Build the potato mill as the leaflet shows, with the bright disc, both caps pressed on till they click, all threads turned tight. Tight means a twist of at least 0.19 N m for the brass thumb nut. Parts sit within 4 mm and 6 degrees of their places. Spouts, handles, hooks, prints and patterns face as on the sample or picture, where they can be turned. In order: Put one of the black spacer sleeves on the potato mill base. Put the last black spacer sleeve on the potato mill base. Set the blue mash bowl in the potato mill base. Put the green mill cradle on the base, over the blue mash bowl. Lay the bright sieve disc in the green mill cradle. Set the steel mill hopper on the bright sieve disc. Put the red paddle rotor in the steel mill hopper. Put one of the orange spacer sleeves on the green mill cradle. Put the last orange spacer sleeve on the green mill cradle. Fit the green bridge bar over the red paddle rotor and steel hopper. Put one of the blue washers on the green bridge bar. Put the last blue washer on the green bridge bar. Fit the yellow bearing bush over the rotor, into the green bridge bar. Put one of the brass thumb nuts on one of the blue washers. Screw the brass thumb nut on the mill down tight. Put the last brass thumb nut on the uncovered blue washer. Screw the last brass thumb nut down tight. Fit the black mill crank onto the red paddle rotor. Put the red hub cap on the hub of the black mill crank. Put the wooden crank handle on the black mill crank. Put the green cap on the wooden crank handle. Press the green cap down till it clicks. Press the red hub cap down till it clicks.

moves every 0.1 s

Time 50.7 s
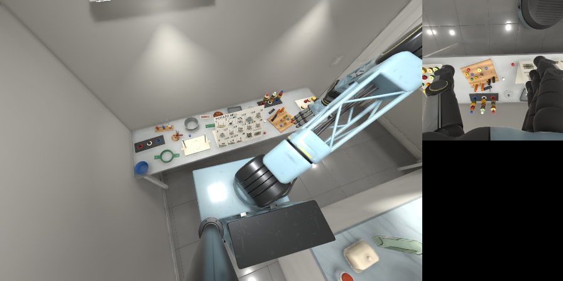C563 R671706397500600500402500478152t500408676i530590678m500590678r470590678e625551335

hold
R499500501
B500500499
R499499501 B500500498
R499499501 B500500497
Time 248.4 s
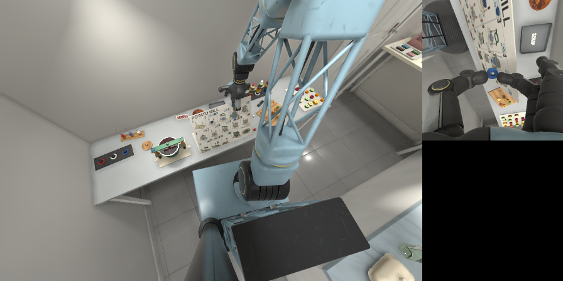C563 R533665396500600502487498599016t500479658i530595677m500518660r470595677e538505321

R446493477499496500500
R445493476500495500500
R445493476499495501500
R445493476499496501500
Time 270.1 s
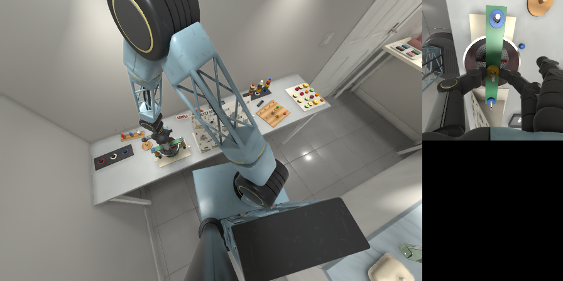C563 R427703350498600503459496591018t500479674i530595676m500520676r470600674e474530329

R500502500
R499500499
R499499499
hold
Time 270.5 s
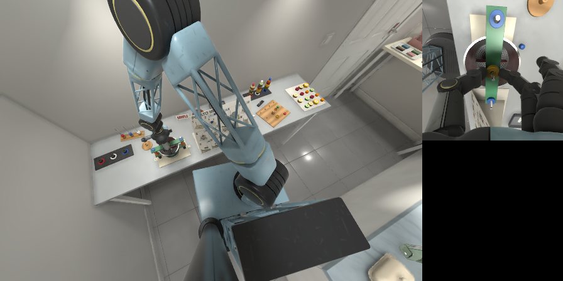C563 R427702349498600503459496591018t500479674i530595676m500520677r470600674e475529328

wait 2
Rt500515494m500476490
Rt500499500m500499500
Rm500500501
Rm500501500
Rt500500499
Rm500500499
Rt500496500m500503500
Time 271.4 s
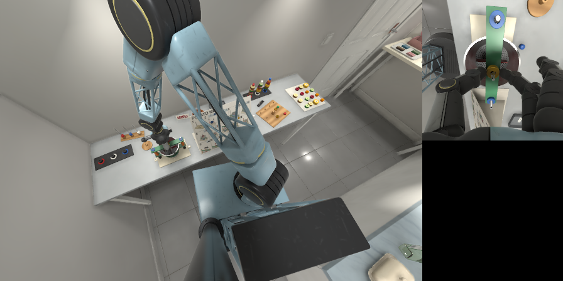C563 R427702349498600503459496591024t500476675i530595676m500523677r470600674e475529328

Rt500496500m500503500
Rm500503500
R500500500t500497500i500512494r500510494
Rt500498501i500520489m500502501r500515491
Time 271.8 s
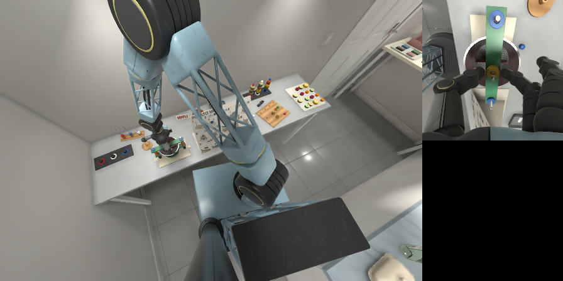C563 R427702349498600503459497591031t500472675i530597675m500526677r470601674e475529328

Rt500498501i500520488r500519487
Ri500517488r500515489
Ri500512491m500501500
Ri500509493r500506495
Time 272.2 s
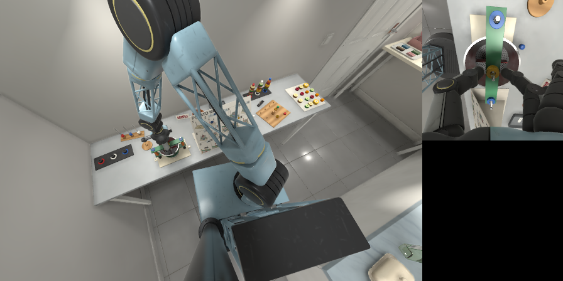C563 R427702349498600503459497591034t500470676i530620661m500528678r470621660e475529328

R500498500t500498500m500502500r500503497
R500490500t500497500m500502500r500502498
R501478500m500502500
R503463500r500504496
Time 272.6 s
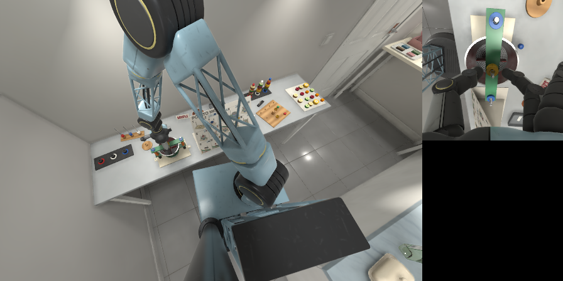C563 R427699349498600503459497591038t500468676i530624657m500530678r470621660e478527327

R505452502e536472488
R511446504e543470486
R519446506e546470484
R530453509e547473482
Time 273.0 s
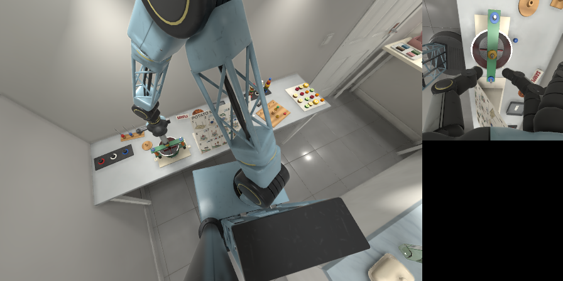C563 R430681350498600503459496591039t500467676i530624657m500530678r470622660e494515321

R540461512e546476483
R548473515
R553482517
R556493517
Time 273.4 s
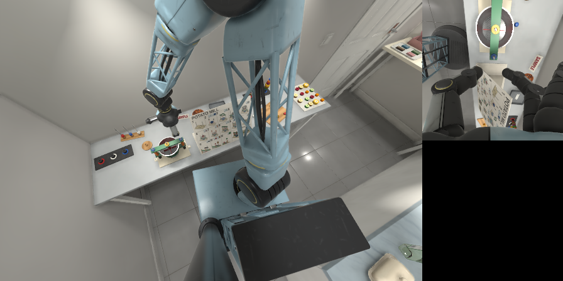C563 R449666356498600503459496591039t500467676i530624657m500530678r470622660e511507314

R556499518
R557503518
R557504518
R557505517
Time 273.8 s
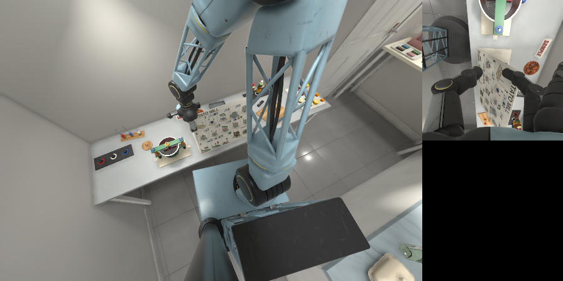C563 R472666363498600503459496591039t500467676i530624657m500530678r470622660e522504313

R557505517
R556505517
R556505517
R556505518
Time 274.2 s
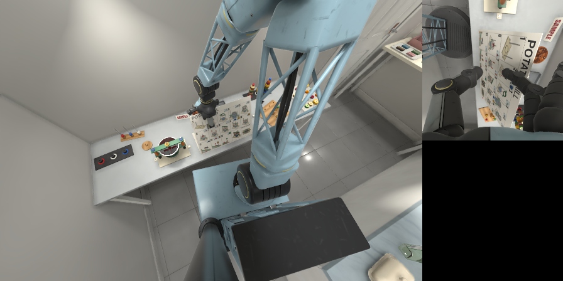C563 R494668370498600503459496591039t500467676i530624657m500530678r470622660e530503313

R557505518
R556505519
R555504520
R554504522
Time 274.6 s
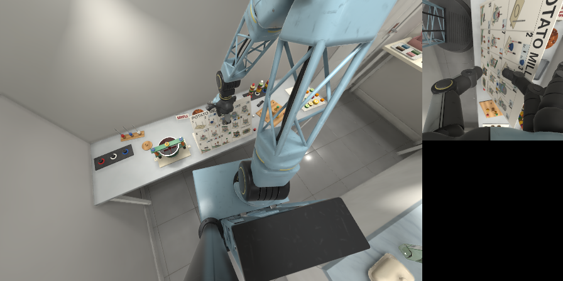C563 R514670376498600503459497591039t500467676i530624657m500530678r470622660e538504317

R555505523
R554505524
R553505525
R552504527
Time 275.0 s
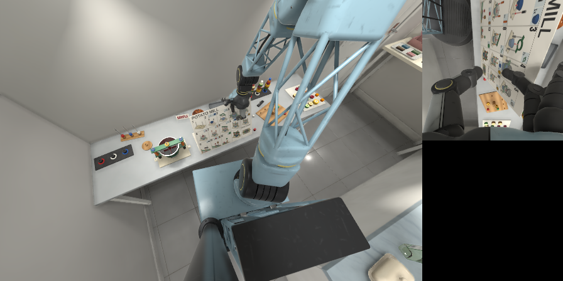C563 R539672387498600503459497591039t500467676i530624657m500530678r470622660e547506323

R552505528
R552504530
R551505530
R550504531
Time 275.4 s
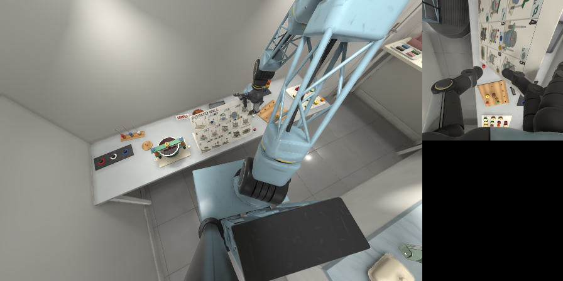C563 R560674399498600503459497591039t500467676i530624657m500530678r470622660e556510330

R549505532
R549504533
R549505532e529517518
R550504532
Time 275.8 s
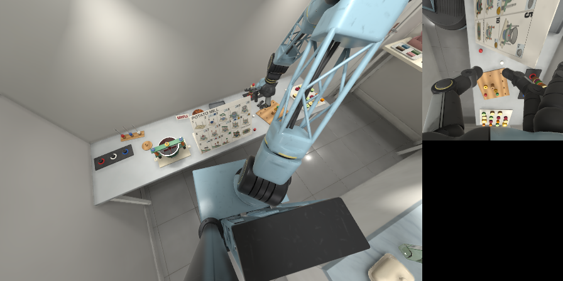C563 R577676410498600502459497591039t500467676i530624657m500530678r470622660e567517338

R550505532
R549504532
R548505532
R550504532
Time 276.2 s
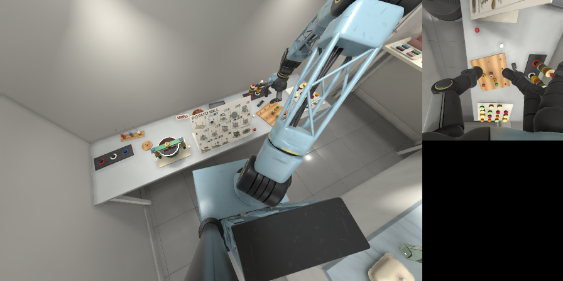C563 R600678424498600502459497591039t500467676i530624657m500530678r470622660e579525346

R550506532
R549509532
R547514531
R545521529
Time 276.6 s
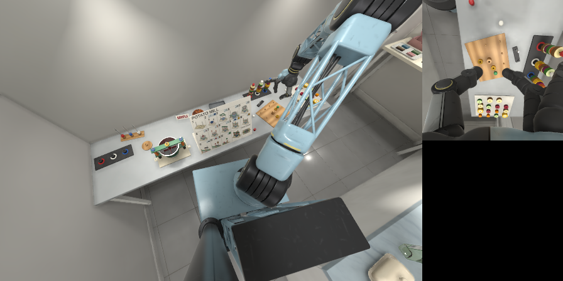C563 R620681437498600502459497591039t500467676i530624657m500530678r470622660e589537354

R542529527
R536539523
R529546519
R521553514
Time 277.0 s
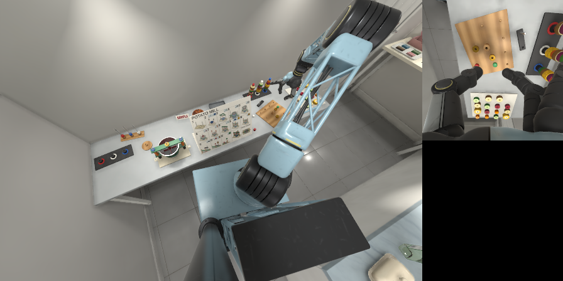C563 R633693446498600502459497591039t500467676i530624657m500530678r470622660e599554363

R514556510
R506557505
R502554502
R499544500
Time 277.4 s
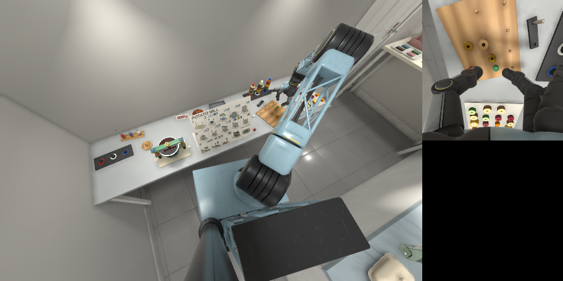C563 R639718449498600502459497591039t500467676i530624657m500530678r470622660e604571370

R498532499
R498516500
R499505500
hold
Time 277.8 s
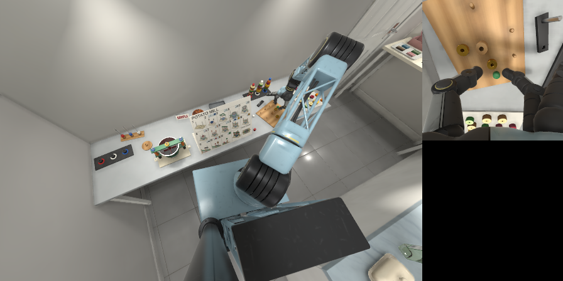C563 R639726449498600503459497591039t500467676i530624657m500530678r470622660e605576372

hold
hold
R500510499
R501520499
R501527499
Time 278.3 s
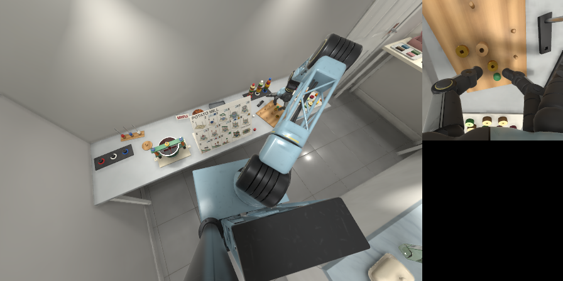C563 R639728449499600503459497591039t500467676i530624657m500530678r470622660e606579374

R501523501
R499514500
R499505500
hold
